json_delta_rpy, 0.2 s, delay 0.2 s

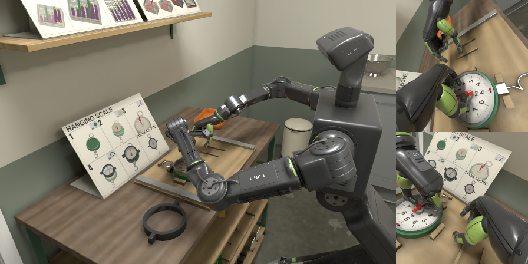R 550 -89 908, 10 36 -93, 97 16 17, 26, tips 15 18 124, 15 75 125, 7 43 74, -10 41 66, -22 39 59. L 542 29 886, 0 4 -100, -19 98 4, 10, tips 18 -29 106, 18 -64 108, 7 -43 74, -10 -39 65, -22 -40 59. Base. Camera 89 935 1521, 37 -81 -45, -91 -40 -2

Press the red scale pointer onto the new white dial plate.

{"left": {"position": {"x": 0.3, "y": -0.4, "z": -0.1}}}
